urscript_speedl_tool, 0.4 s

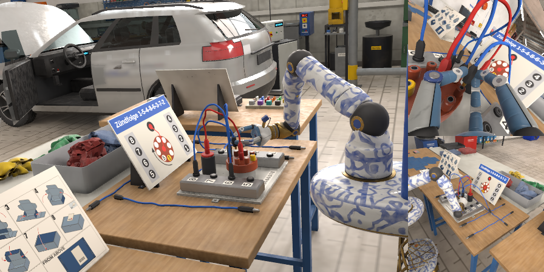R 71 534 1616, -94 1 -35, -35 -1 94, 7, tips 0 -25 145, 5 2 147, -5 2 147. Base. Camera 1496, -3 30 95, 100 9 0

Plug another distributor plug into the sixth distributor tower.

speedl(in_tool([-0.021, 0.001, 0.000, 0.00, -0.01, -0.01]), a=5)
rq_move(206)
set_thumb([0.000, 0.000, 0.000])
set_index([0.000, 0.000, 0.000])
set_middle([0.000, 0.000, 0.000])
set_base([0.000, 0.000, 0.000])
